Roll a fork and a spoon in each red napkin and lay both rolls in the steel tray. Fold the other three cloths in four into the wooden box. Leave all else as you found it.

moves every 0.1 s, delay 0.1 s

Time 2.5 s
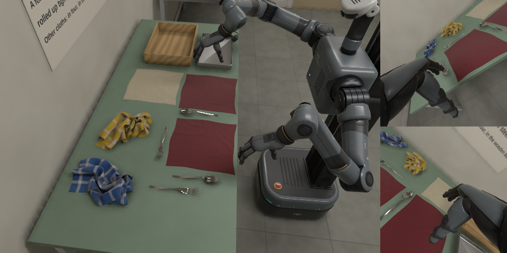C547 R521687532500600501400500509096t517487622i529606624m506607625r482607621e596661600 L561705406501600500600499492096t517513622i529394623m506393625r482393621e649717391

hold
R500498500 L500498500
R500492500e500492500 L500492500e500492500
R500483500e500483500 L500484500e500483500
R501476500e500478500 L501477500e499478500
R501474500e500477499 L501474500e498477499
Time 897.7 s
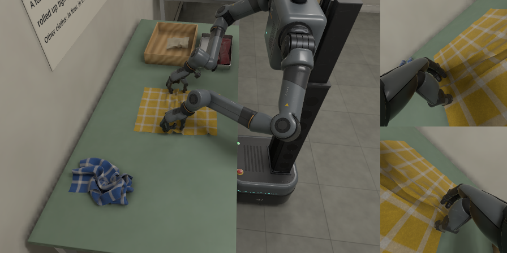C547 R484737535500600500400500503046t516515623i526578625m506578625r487540567e547676616 L483738470500600500600500497046t517485623i526422625m506422624r487460566e584683422

R500503500 L500503500
Rm500501500
Rm500501500
hold
Rt501503500i500498500m500498500 Lt500497500i500503500m500502500
Rt501505500i500495500m500495500 Lt500495500i500505500m500504500
hold
Rt500505500i500495500m500495500 Lt500496500i500505500m500504500
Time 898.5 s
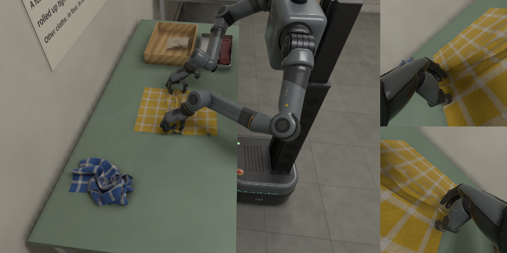C547 R484738535500600500400500503040t517518623i526575625m506574624r487540567e547676616 L483738470500600500600500497041t516482623i526425625m506425624r487460566e584684422

Ri500495500m500495500 Lt500496500i500505500m500504500
Rt500504500i500496500 Li500505500m500504500
Rt500504500i500495500m500495500 Lt501496500i500505500m500504500
Rt500504500i500495500m500496500 Lt501496500i500505500m500504500
Rt500504500i500495500m500496500 Lt500496500i500505500m500504500
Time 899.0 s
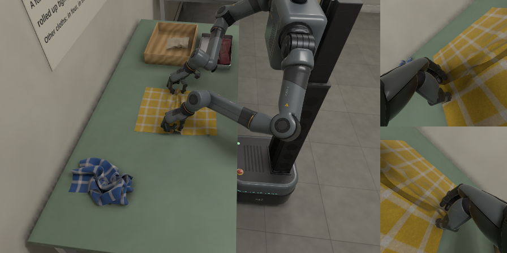C547 R484738535500600500400500503029t516522623i525568625m506567624r487540567e547676616 L483738470500600500600500497030t516478623i525432625m506431624r487460566e584684422

Rt500505500i500495500m500496500 Lt500496500i500505500m500504500
Ri500495500m500496500 Lt500496500i500505500m500504500
Rt501505500i500495500m500495500 Lt500495500i500505500m500504500
Rt501505500i500495500m500495500 Lt500495500i499505500m500504500
Rt500505500i500495500m500495500 Lt500495500i499506500m500504500
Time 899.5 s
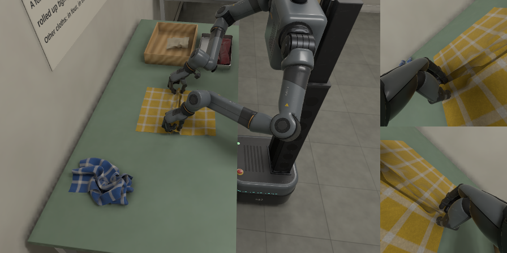C547 R484738535500600500400500503017t516527624i525561625m506561624r487540567e547676616 L483738470500600500600500497018t516473624i525440625m506437624r487460566e584684422

Rt500505500i499495500m500495500 Lt500495500i499506500m500504500
Rt500505500i499494500m500495500 Lt500495500i499506499m500504500
Rt500506500i499494500m500495500 Lt500495500i499507499m500504500
Rt500506500i499494499m500495500 Lt500495500m500504500
Rt500507500i499494499m500494500 Lt501494500i500505499m500505500
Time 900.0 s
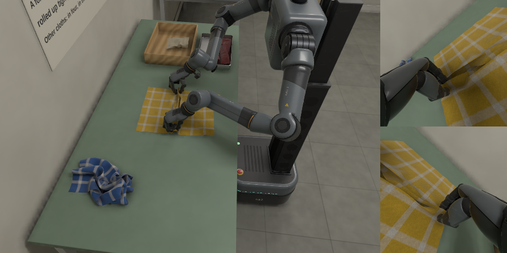C547 R484737535500600500400500503004t517533624i524553625m506554625r487540567e547676616 L483738470500600500600500497005t516467624i524448625m506443625r487460566e584684422

Rt500508500m500494500 Lm500505500
Rt500507498m500497499 Lt501498499m500506499
Rt501512496i499493497m500495497r500500498 Lm500506499
Rt501516495i499491497m500493496r500500497 Lm500506499
Rr500500497 Lt501493498i500501499m500501499
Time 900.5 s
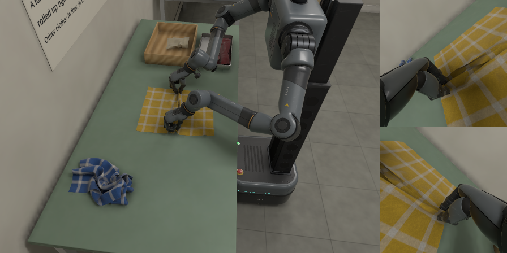C547 R484737535500600500400500503000t517534625i524551625m506551625r487540566e547676616 L483738470500600500600500497001t516467624i524450625m506448625r487460566e584684422

Rr500500497 Lt501488497i500503499m500502498r500500498
Rr500500497 Lt501486497i500504499m500503498r500500497
Rr500500497 Lr500500497
Rr500500497 Lr500500497
Lt502488497i499507498r500500497
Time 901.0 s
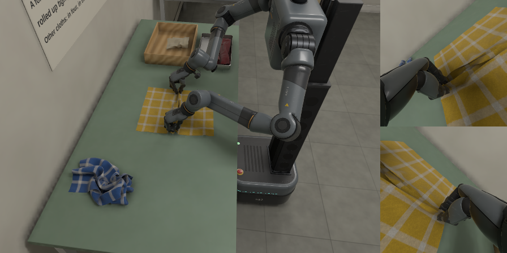C547 R484737535500600500400500503000t516534625i524551625m506550625r487540560e547676616 L483738470500600500600500497000t516465624i524449625m506448625r487460563e584684422

Rr500501498 Lt502487496r500500497
Rr500501498 Lm500505497r500500497
hold
Rr500501499 Lm500505498r500499498
Lr500499498
Rr500501499
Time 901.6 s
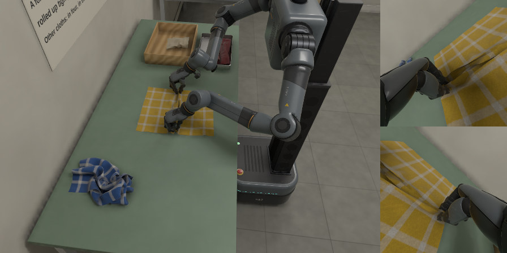C547 R484737535500600500400500503000t516534625i524551625m506550625r487542557e547676616 L483738470500600500600500497000t516465624i524449625m506449625r487459557e584684422

Rr500501499 Lr500499499
hold
Lr500498499
hold
L500503500
hold
R500504500
L500503501
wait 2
R500503500
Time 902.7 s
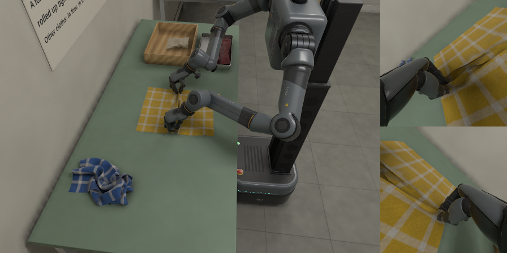C547 R484737535500600500400500503000t516534625i524551625m506550625r486543556e547676616 L483738470500600499600500497000t516465624i524449625m506449625r486457556e584684422

R500504499 L500503501
hold
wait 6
R500500500t502520494i499490496m500491496 L500500501t502482495i499508497m500507497
R500497500t502521493 L500496501t502481494i499509496m500507496
R499491500i499489496m500490495 L500491500
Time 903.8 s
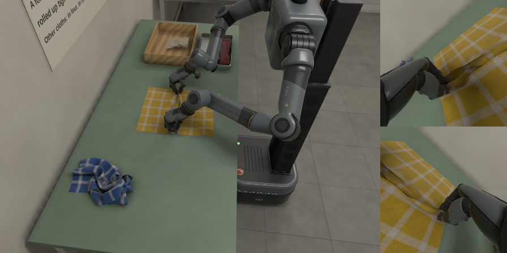C547 R484737534500600500400500503000t516534625i524551625m506550626r486543556e547676616 L483738471500600499600500497000t516465624i524450625m506449625r486457556e584684422

R500486500 L500486500t503481494m500508496
R501485500 L500484500
R500485500500499500500m500491495 L500484500e498492494
R499485500 L500485500e498492494
R500486500 L500485500e498494496
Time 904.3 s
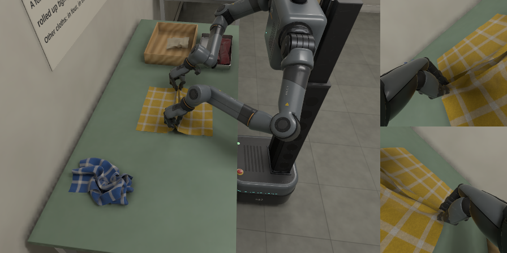C547 R484730534500600500400500502000t516534625i524551625m506550626r486543556e546674617 L483730471500600500600500497000t516465625i524450625m506450625r486457556e583680420

R501489500 L500488500e499495497
R500492500 L500491500
R500496500
L500498500
L500500500
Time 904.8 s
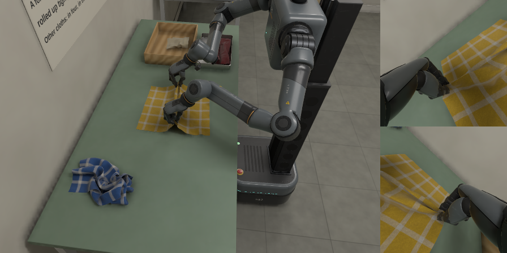C547 R484726534500600500400500502000t516534625i524551625m506550626r486543556e545672618 L483725471500600500600500497000t516465625i524450625m506450625r486457556e582679419

hold
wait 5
R500499500
hold
hold
R499493500500500501500 L500493500500499501500
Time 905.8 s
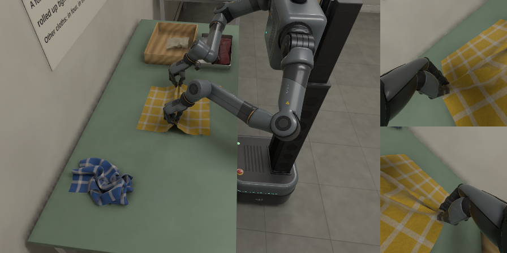C547 R484725534500600500400500502000t516534625i524551625m506550626r486543556e545672618 L483726471500600500600500497000t516465625i524450625m506450625r486457556e582679419

R497485501500499502500e496492503 L500485500500499502500
R496477501500498502500e495488504 L499476501500498503500
R495471500500498503500e495488504 L499471501500498503500
R494468500500498504500e495487504 L498468501500498504500
R494468501500498504500 L499468501500498504500
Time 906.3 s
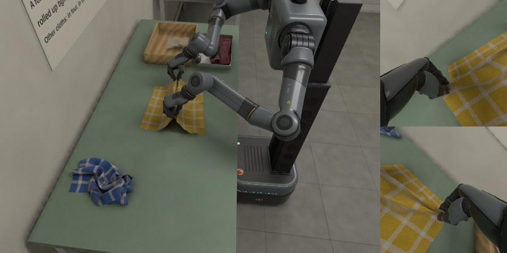C547 R482714534495600500400495500000t516534625i524551625m506550626r486543556e544668619 L482715471495600500600505500000t516465625i524450625m506450625r486457556e582677418

R494467501500498503500 L499467501500498504500
R494468501500498503500 L499467500500498503500
R493468500500498504500 L498468500500498503500
R493468500500498504500 L498469501500498504500
R490472499500496504500e495485502 L498472500500496504500
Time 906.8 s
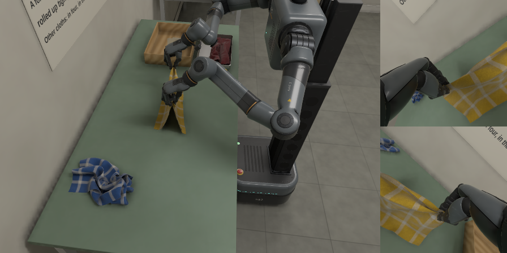C547 R478695535488599499401488496000t516534625i524551625m506550626r486543556e541661621 L480695471487599500599513505000t516465625i524450625m506450625r486457556e579673416

R485475497500494505500 L499475499499494505500
R481480495499492506500 L498479498499492506500
R478482494498491507500 L497483497499491507500
R476483494498490508500 L497485497499490507500e494498501
R476484493499490507500 L498484497498490507500
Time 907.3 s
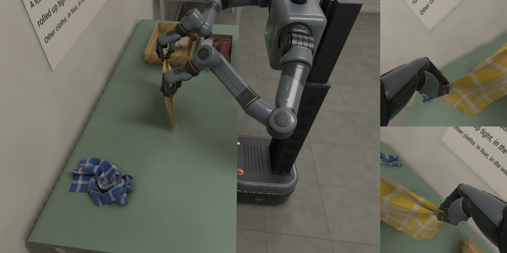C547 R468685532478598496404478483000t516534625i524551625m506550626r486543556e539656621 L479685470478597496596523517000t516465624i524450625m506450625r486457556e576673416

R476488492499490506500 L498487497498490506500
R476491491498490506500 L497490498499490505500
R476495491498490505500 L496495498499491504500
R476498490499490503500 L495499498499491503500
R477500489499490502500e494494490 L495501498499490502500
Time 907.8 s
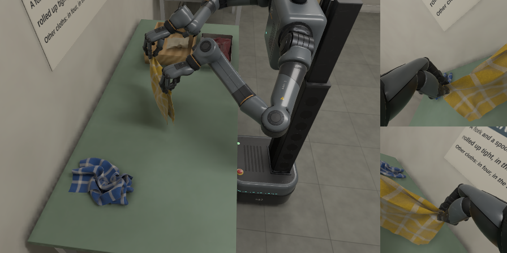C547 R454680527470595489411468466000t517534625i524551625m506550626r486543556e537654619 L477680468470595488589532533000t516465624i524450625m506450625r486457556e572673418

R477501488498491502500e493494488 L495501498499490502500
R477503489498491502500 L496501498499491501500
R477502488499490502500 L496501498499491501500
R477502489499490502500 L495501498499490502500
R478502489499491502500 L495501498499490502500
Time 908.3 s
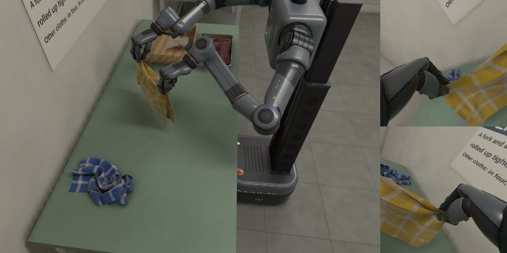C547 R440680520470593481421464450000t517535625i524551625m506550626r486543556e533649610 L474680467470593480579536550000t516465624i524450625m506449625r486457556e564675423

R482502491499493501500 L497501499499493501500
R487500493499495501500 L498501500500495501500
R494500497499497501500
R499500499
hold
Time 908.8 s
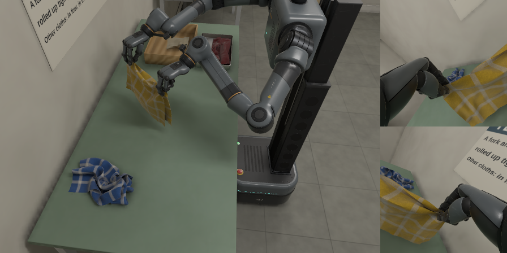C547 R434681517471593477426463444000t517535625i524551625m506550626r486543556e531647604 L473681466470593478574538556000t516465624i524450625m506449625r486457556e561676426

hold
hold
hold
hold
hold
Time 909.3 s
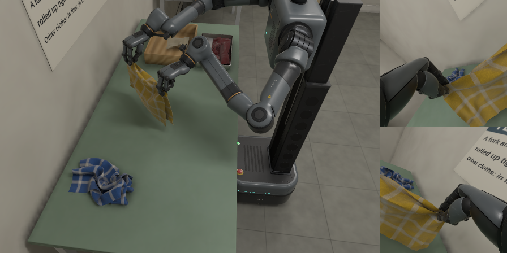C547 R434681517470593477426463444000t517535625i524551625m506550626r486543556e531647604 L473681466470593478574538556000t516465624i524450625m506449625r486457556e561676426

hold
hold
hold
hold
hold
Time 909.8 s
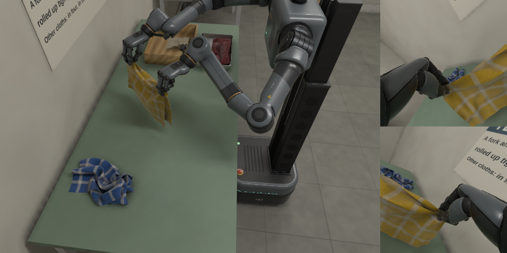C547 R434681517470593477426463444000t517535625i524551625m506550626r486543556e531647604 L473681466470593478574538556000t516465624i524450625m506449625r486457556e561676426

hold
hold
hold
hold
hold
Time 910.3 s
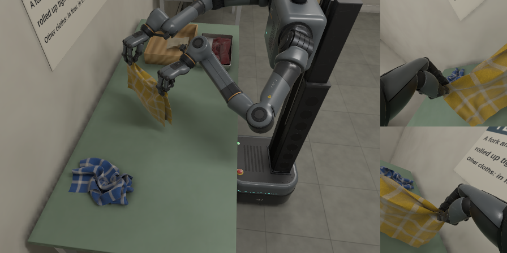C547 R434681517470593477426463444000t517535625i524551625m506550626r486543556e531647604 L473681466470593478574538556000t516465624i524450625m506449625r486457556e561676426

hold
hold
hold
hold
hold
hold
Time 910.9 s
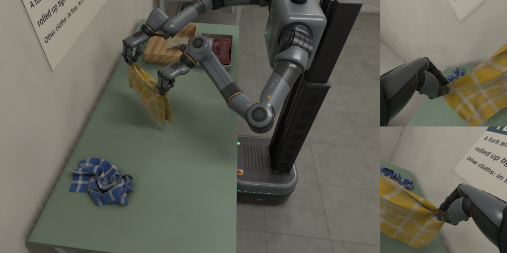C547 R434681517470593477426463444000t517535625i524551625m506550626r486543556e531647604 L473681466470593478574538556000t516465624i524450625m506449625r486457556e561676426

hold
hold
hold
R503504503 L503504502
R507509505500500501500 L507509504
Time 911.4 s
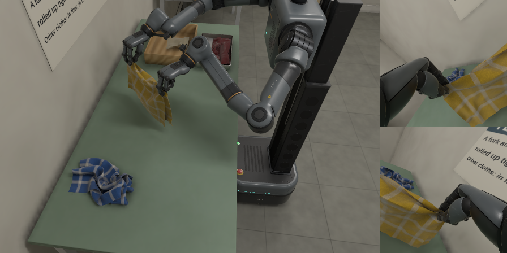C547 R434681517470593477426463444000t517535625i524551625m506550626r486543556e531647604 L473681466470593478574538556000t516465624i524450625m506449625r486457556e561676426

R510515508 L511515507499500501500
R513518510499500501500 L513518510
R514520512499500501500 L514521511499500501500e508506500
R514521511499500501500 L515521510e508505500
R513521511499500501500 L515521509499499501500e508506501
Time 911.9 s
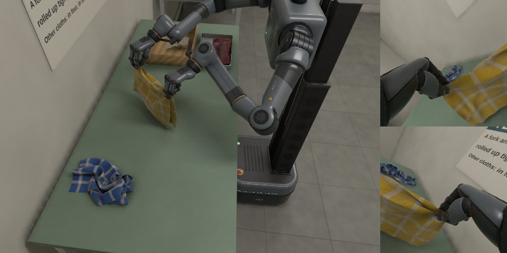C547 R441690522469592476427461445000t517535625i524551625m506550626r486543556e535655611 L479690471469592476573539555000t516465624i524450625m506449625r486457556e565680426

R514520511 L515520510
R515519512499500501500 L515520511499500501500
R515519512 L515519512
R515519513499500501500 L516519512499500501500
R516518512499499502500 L516518512499500501500
